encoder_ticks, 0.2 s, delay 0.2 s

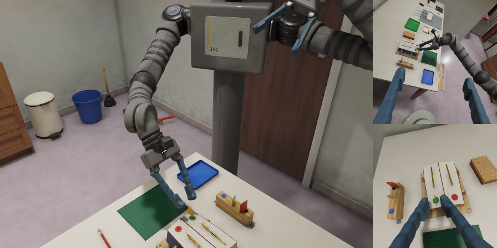R joints 60 5 -42 55 -140 78 -57, 740 54 119, 31 61 -73, 89 -45 0, 24. L joints 66 62 -7 143 -118 114 19, 375 206 460, 62 -50 -61, -43 -86 27, 124. Camera 1263 266 708, -79 -31 -53, -35 94 -2
2730,2100,1571,2671,459,2937,1400,24,2796,2752,1965,3678,709,3349,2268,124

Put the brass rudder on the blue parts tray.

2738,2062,1574,2593,468,2894,1376,24,2795,2752,1965,3678,709,3349,2268,124
